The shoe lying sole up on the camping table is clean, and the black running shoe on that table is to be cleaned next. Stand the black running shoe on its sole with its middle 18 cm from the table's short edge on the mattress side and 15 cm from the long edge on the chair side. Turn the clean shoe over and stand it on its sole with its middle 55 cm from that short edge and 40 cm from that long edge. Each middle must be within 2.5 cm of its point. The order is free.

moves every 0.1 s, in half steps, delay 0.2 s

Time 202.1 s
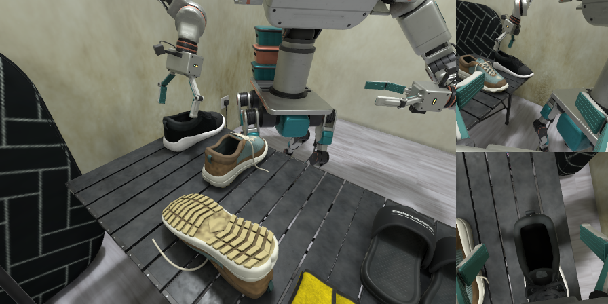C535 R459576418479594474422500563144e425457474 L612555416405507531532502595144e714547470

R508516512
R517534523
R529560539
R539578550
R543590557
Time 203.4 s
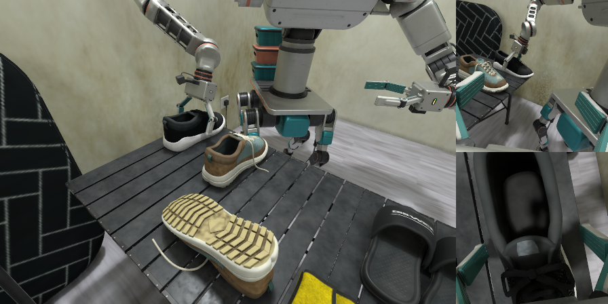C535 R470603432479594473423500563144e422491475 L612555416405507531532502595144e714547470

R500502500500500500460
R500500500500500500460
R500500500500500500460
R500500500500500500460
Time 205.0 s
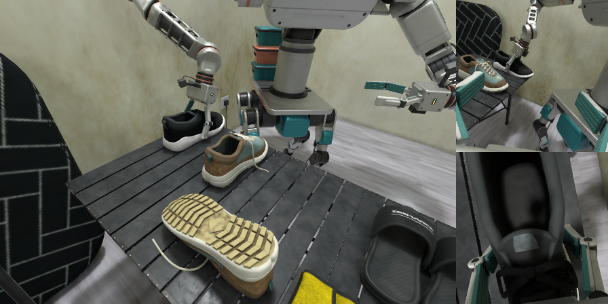C535 R470604433479594474423500563097e422491475 L612555416405507531532502595144e714547470

R465428419
R455440391
R445456375
R442472363
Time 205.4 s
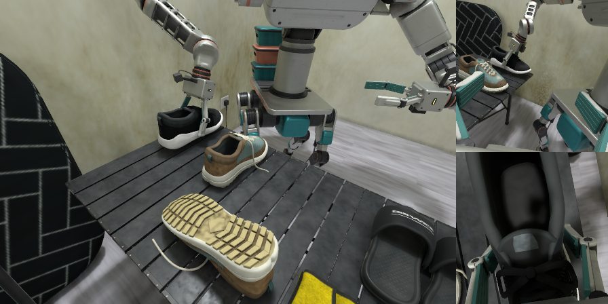C535 R467595424479594474423500563097e422482473 L612555416405507531532502595144e714547470

R439482358
R440488356
R439492358
R439498358
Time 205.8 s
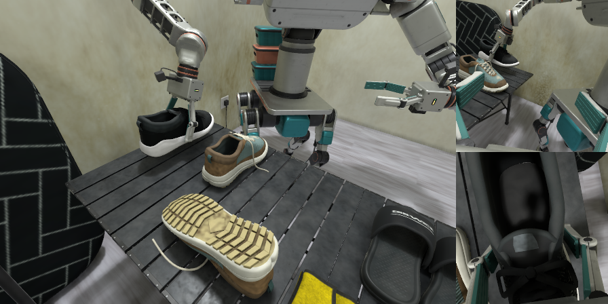C535 R458591403479594474423500563097e422487472 L612555416405507531532502595144e714547470

R439502358
R440508362e535612451
R444512370497502503500e540600442
R454510392
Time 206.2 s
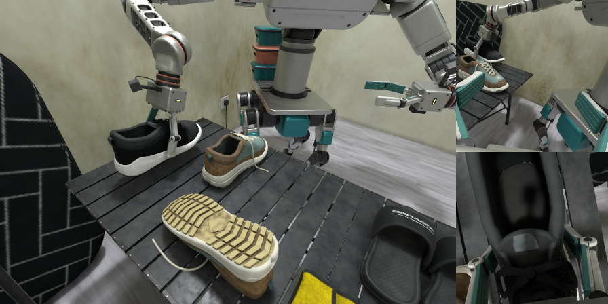C535 R448591381480594474422500563097e425505468 L612555416405507531532502595144e714547470

R465508419
R480504450
hold
R495500490
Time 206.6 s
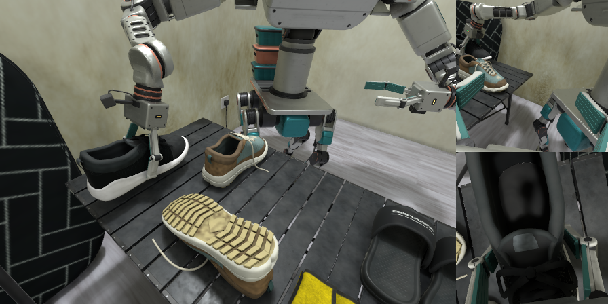C535 R441593364479594474423500564097e431515460 L612555416405507531532502595144e714547470

hold
hold
hold
R502512501
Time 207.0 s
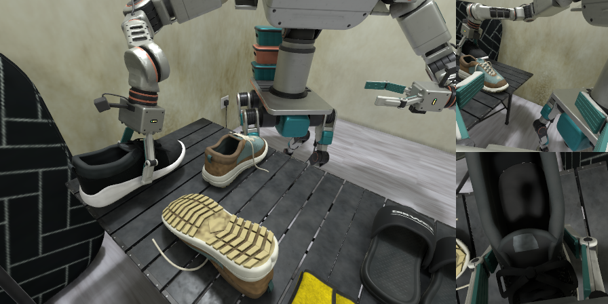C535 R440593362478594473423500564097e431516459 L612555416405507531532502595144e714547470

R502528501
R502546501
R500554500
R499550502
R500540500
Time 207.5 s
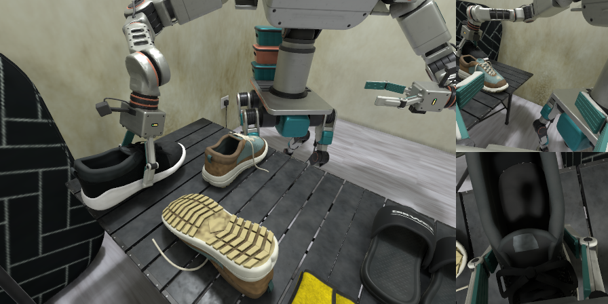C535 R440598362478594474423500564097e433519459 L612555416405507531532502595144e714548470

R499524502
hold
hold
hold
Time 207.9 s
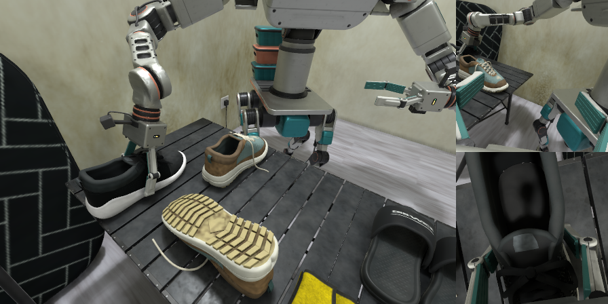C535 R440604362478594473423500564097e434521459 L612555416405507531532502595144e714548470

R500504500500500500516
hold
hold
hold
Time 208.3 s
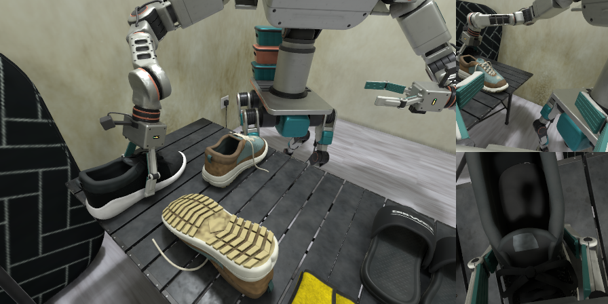C535 R440604362479594474423500564110e434522459 L612555416405507531532502595144e714547470

R502496501500498500505
R506480505
R509458511500500500509
R515426519
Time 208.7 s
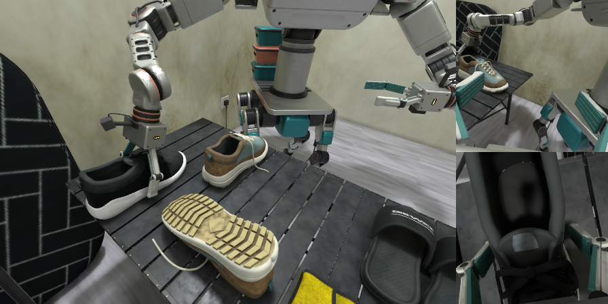C535 R440604362479594473423500563118e434521459 L612555416405507531532502595144e714548470

R520400526500500500504
R523382528
R522374527
R518374522
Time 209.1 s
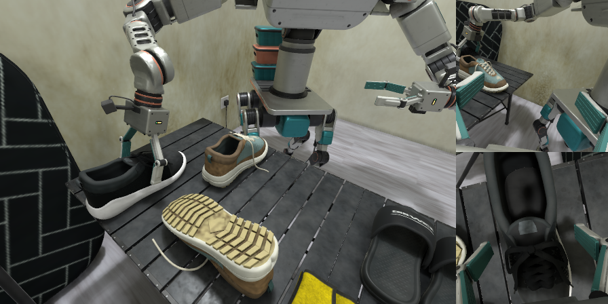C535 R443591366478594473423501563132e429513462 L612555416405507531532502595144e714548470

R514380518
R511400515
R508424509
R505452507
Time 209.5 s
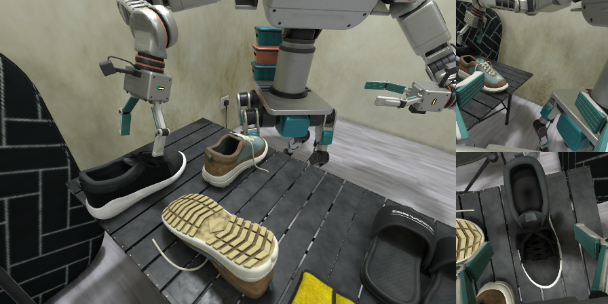C535 R445572369478594473423501563132e426503464 L612555416405507531532502595144e714548470

hold
hold
hold
hold
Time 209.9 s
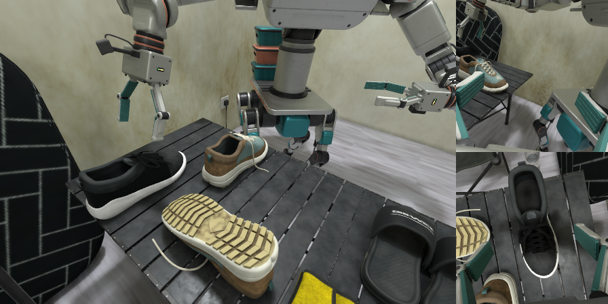C535 R446566370479594473423501563132e425500464 L612555416405507531532502595144e714548470

R513504485500490500506
R529508467498476499512
R550512443498458496500
R566516425495444496500
R579518410494434495500
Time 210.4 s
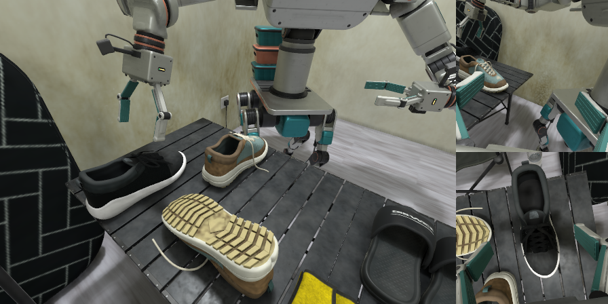C535 R448567367481594472419501558132e427504462 L612555416405507531532502595144e714548470

R586520402493428496500
R590518398490426496500
R590518398489424498500
R593516398487424499500
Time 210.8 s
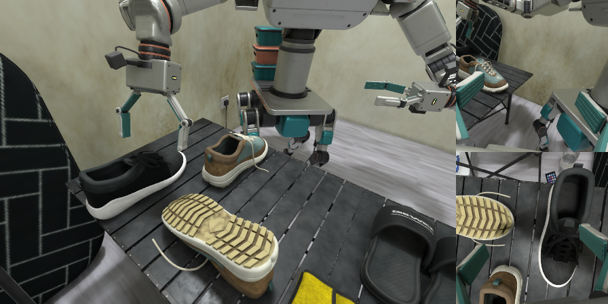C535 R460570353495594466404504527144e433515453 L612555416405507531532502595144e714548470

R591514399489424501500
R593510401489424501500
R593506403489424501500
R593502406487424499500
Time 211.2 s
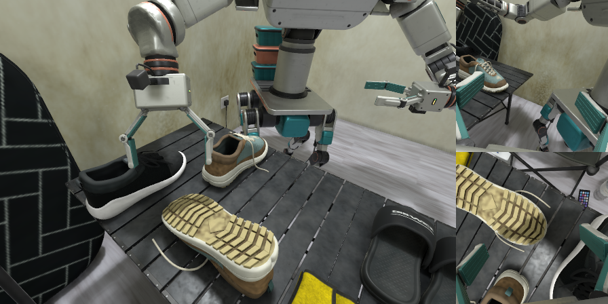C535 R474572338511592462401505485144e444523441 L612555416405507531532502595144e714547470

R594498412486426498500
R591494418486428498500
R585490425486434498500
R570490439487446499500
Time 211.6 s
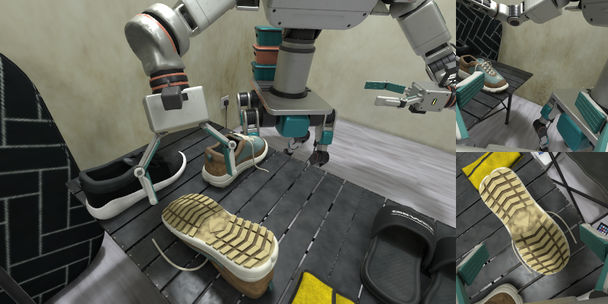C535 R489573323527590464415504447144e458526427 L612555416405507531532502595144e714548470

R552490456489460498500
R531494474493476499500
hold
hold
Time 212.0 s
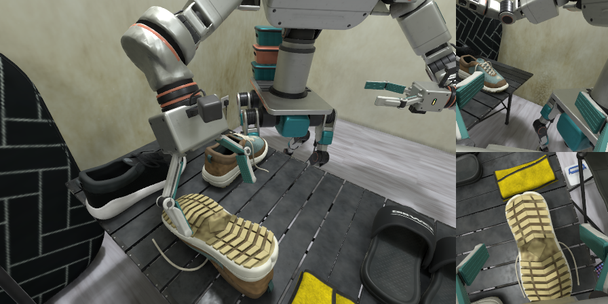C535 R500571314538587469434501424144e468523418 L612555416405507531532502595144e714548470

hold
R501500498
hold
R501504498
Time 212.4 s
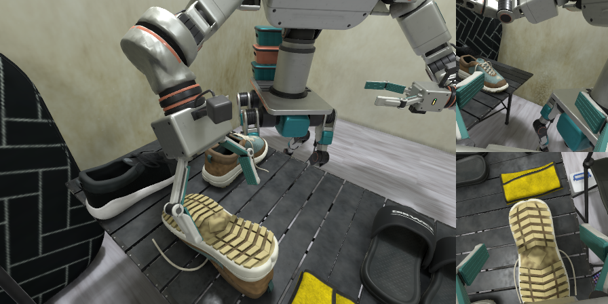C535 R501571313539587469437500422144e469523417 L612555416405507531532502595144e714548470

R509518492
R520538483500502500500
R534566471500504500500
R544584462
R547594459499506502500
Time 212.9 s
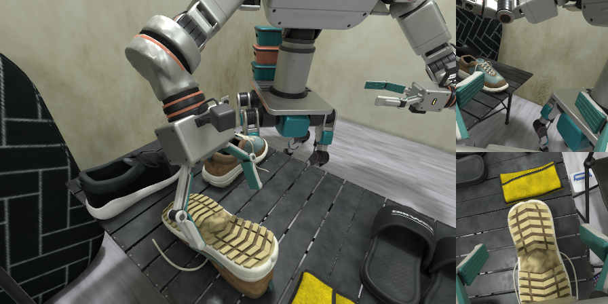C535 R503576311539587469436501423144e472524415 L612555416405507531532502595144e714547470

R547592459
R538580466
R528562474
R516538485
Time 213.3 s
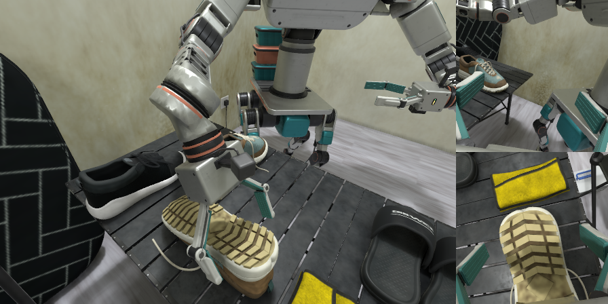C535 R510590305538587468435501424144e485524409 L612555416405507531532502595144e714548470

hold
hold
R501504498500502500460
R500502500500502500460
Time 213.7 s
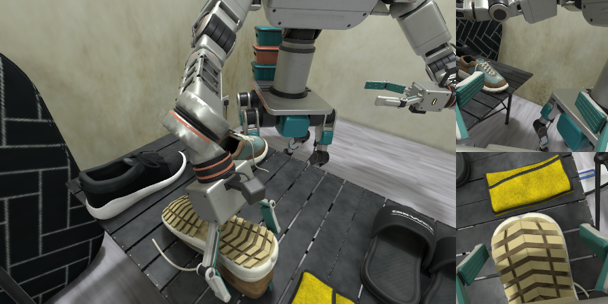C535 R512594303538587467435500424144e490522407 L612555416405507531532502595144e714547470

R500500500500500500460
R500500500500500500460
R500500500500500500460
R500500500500500500490
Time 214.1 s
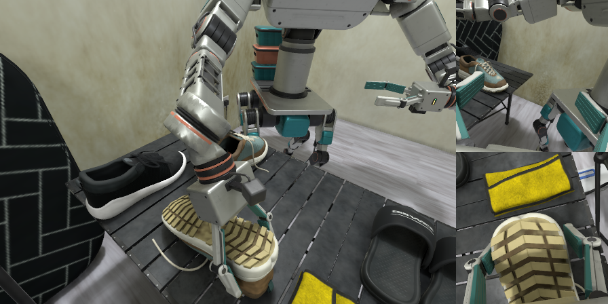C535 R512594303537587467434500425092e490522407 L612555416405507531532502595144e714547470

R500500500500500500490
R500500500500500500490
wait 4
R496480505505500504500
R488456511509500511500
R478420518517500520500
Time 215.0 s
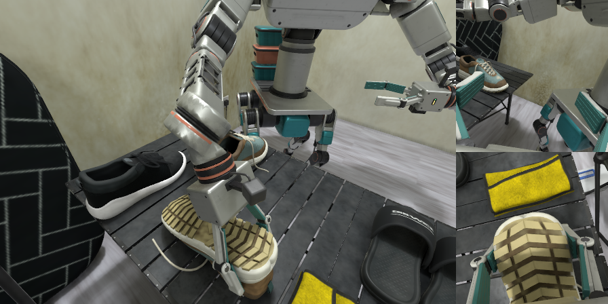C535 R512594303537587467434500425092e490522407 L612555416405507531532502595144e714548470

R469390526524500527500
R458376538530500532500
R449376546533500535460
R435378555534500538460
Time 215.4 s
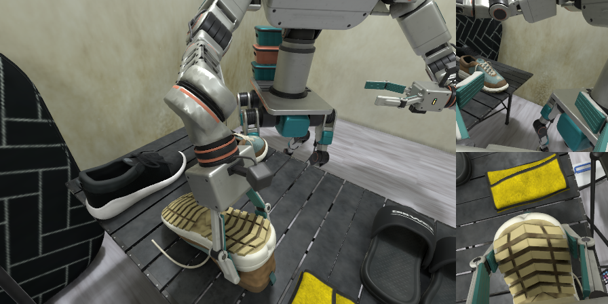C535 R510585305531591473434499425094e487520407 L612555416405507531532502595144e714547470

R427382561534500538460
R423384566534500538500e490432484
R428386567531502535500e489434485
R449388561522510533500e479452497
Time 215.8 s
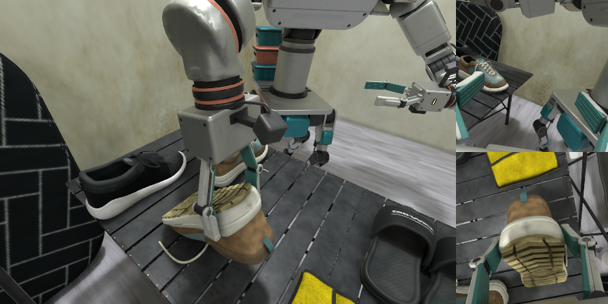C535 R500565314510599490434500425094e485508403 L612555416405507531532502595144e714548470

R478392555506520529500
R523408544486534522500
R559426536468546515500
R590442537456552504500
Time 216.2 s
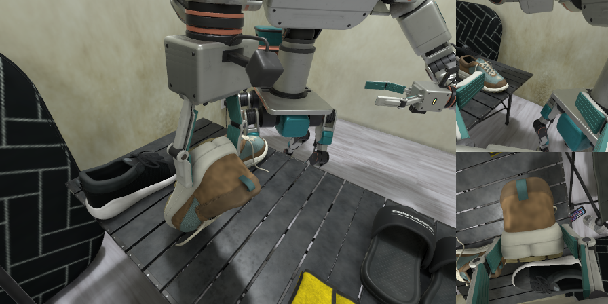C535 R493548323494600499430495429094e479504404 L612555416405507531532502595144e714547470

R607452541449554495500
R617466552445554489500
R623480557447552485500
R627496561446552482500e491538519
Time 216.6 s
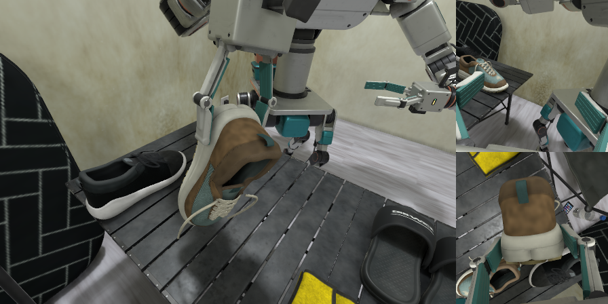C535 R505539328487597478414478454093e470507409 L612555416405507531532502595144e714547470

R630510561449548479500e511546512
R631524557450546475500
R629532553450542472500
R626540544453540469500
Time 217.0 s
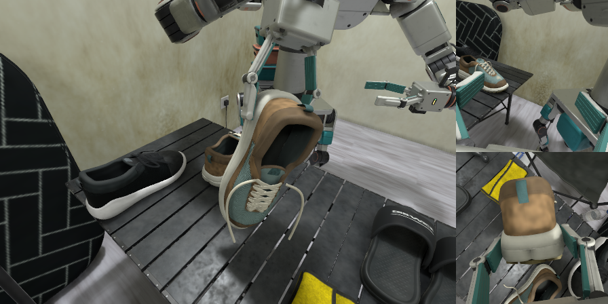C535 R525539337485588455404477487093e470514412 L612555416405507531532502595144e714547470

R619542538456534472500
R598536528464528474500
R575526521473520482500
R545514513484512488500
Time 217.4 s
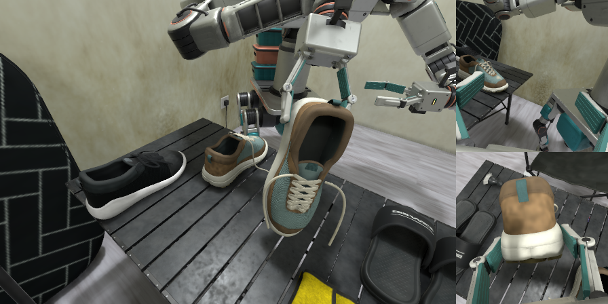C535 R544545344486576437401492512094e479524412 L612555416405507531532502595144e714547470

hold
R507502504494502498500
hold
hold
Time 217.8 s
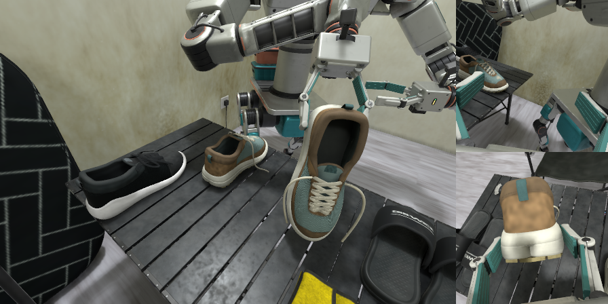C535 R551548346486571431402500520093e483528413 L612555416405507531532502595144e714547470

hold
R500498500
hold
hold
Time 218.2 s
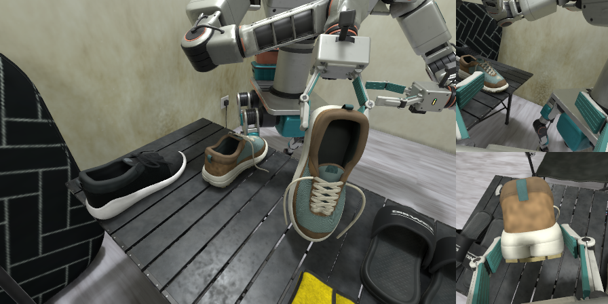C535 R551548346486571431402500520093e483528413 L612555416405507531532502595144e714547470

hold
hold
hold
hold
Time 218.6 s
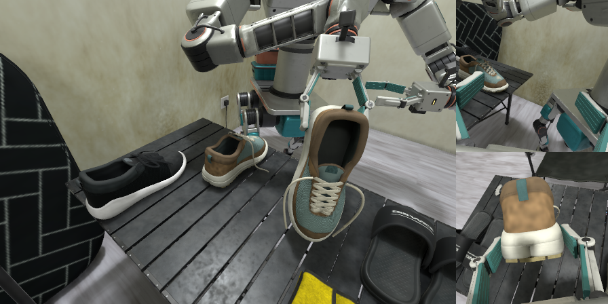C535 R551548346486571431402500520093e483528413 L612555416405507531532502595144e714547470

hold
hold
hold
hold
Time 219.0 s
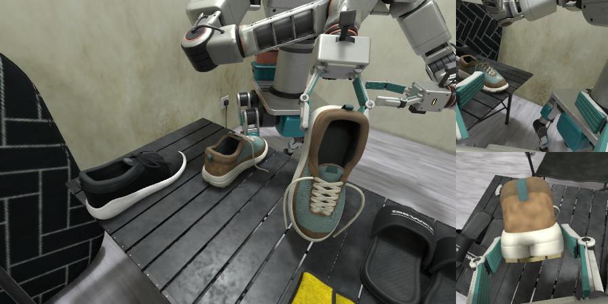C535 R551548346486571431402500520093e483528413 L612555416405507531532502595144e714547470

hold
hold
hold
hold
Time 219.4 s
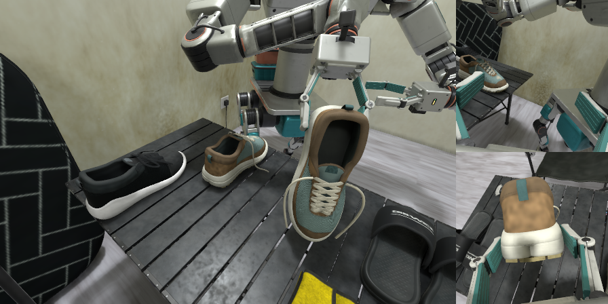C535 R551548346486571431402500520093e483528413 L612555416405507531532502595144e714547470

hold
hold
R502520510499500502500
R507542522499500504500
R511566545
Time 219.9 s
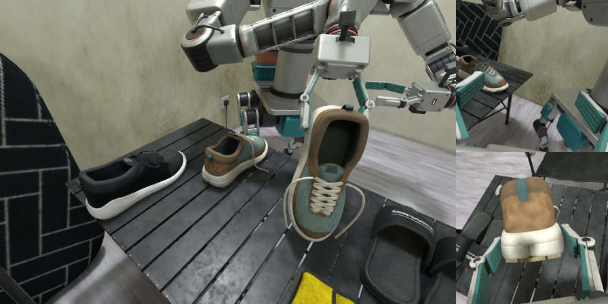C535 R551548346486571431402500520093e483528413 L612555416405507531532502595144e714547470

R515574564499500504500e503546527
R516578581e503550532
R518580588502500504500e507554538
R518592588505500504500e508554542
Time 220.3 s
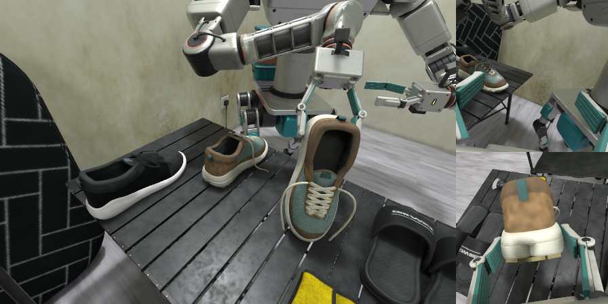C535 R553558353485570430402498520094e483535417 L612555416405507531532502595144e714547470

R515600583505500504500e508554542
R515598577502500504500e507548541
R515604574503500503500e507544538
R514606566503500503500e505536534
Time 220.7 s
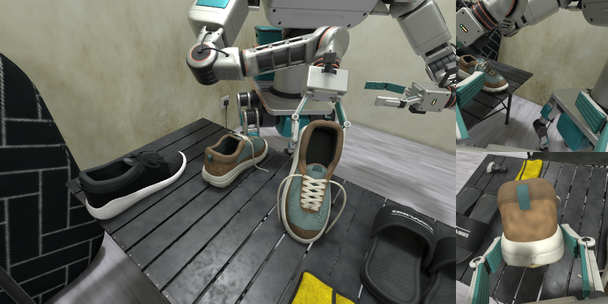C535 R555569364484570430402496519093e484541422 L612555416405507531532502595144e714547470

R512608559
R510604549502498501500
R508594539
R506578529503498500500e501510511
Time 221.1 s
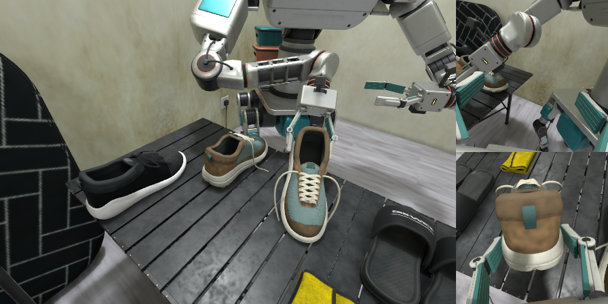C535 R558588376481570431402494520094e486549429 L612555416405507531532502595144e714547470

R506562521
R504540511
R500522506504498498500
hold
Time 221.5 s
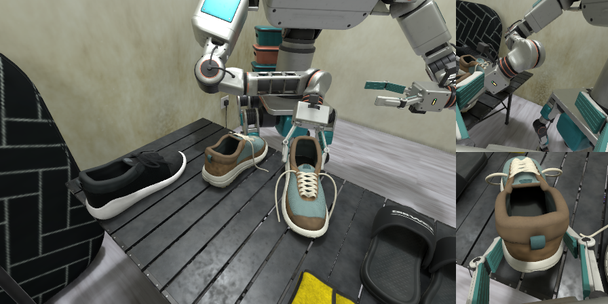C535 R559600381481569431402493520094e487551431 L612555416405507531532502595144e714547470

hold
hold
hold
R500500500501498498510
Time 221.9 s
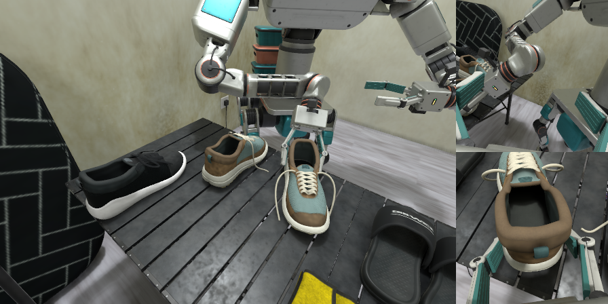C535 R559602381481570431402492520093e487551431 L612555416405507531532502595144e714547470

R500500500501498498506
hold
hold
R500500500500500500510
hold
